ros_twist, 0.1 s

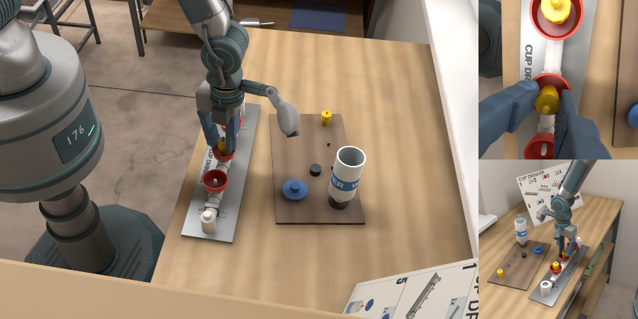R 518 56 94, 0 0 -100, 100 -2 0, 24. Base. Camera 763 -561 795, -22 62 -75, 94 33 0

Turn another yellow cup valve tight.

twist: {linear: {x: -0.008, y: -0.024, z: -0.001}, angular: {x: 0.02, y: 0.01, z: -1.22}}
gripper: {position: 0.000}
cmd_vel: {linear: {x: 0.000, y: 0.000}, angular: {z: 0.00}}
